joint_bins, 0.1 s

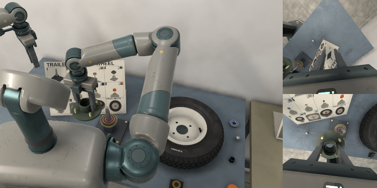R joints 106 13 -99 118 -78 79 -65, 441 29 252, 0 0 -100, -21 -98 0, 58. L joints 112 46 -106 92 -75 90 -4, 638 318 322, -1 0 -100, 74 67 -1, 37. Torso joints 746. Base. Camera -266 -266 1086, 69 5 -72, 8 -100 1

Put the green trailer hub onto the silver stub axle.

129 134 128 128 129 129 123 95 128 128 128 128 128 128 128 73 128 128 128 128
